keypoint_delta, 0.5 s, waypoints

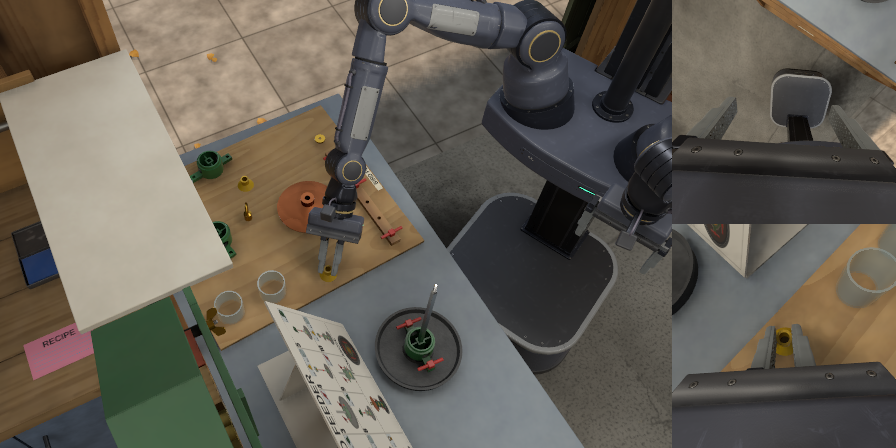R -15 1269 670, -16 74 -65, -97 0 23, 18. L 475 1004 572, 0 100 0, -78 0 62, 110. Base. Camera 1306, 0 85 52, 100 0 0

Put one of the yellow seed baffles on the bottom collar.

R554344444497500504531500492 L500500500 B500500500
